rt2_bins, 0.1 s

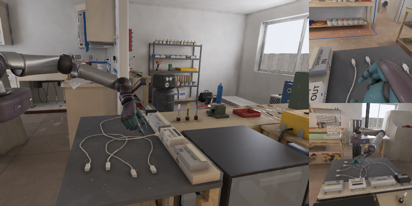R 613 -86 91, 51 -26 -82, -46 -89 0, 22, tips 15 21 124, 15 73 125, 6 43 74, -10 40 66, -21 39 59. Base. Camera 449 -810 394, 27 93 -25, 96 -27 3

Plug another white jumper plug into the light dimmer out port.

0 114 119 128 128 128 101 196 128 128 128 128 128 128 128 128 128 128 128 128 128 128 128 128 128 128
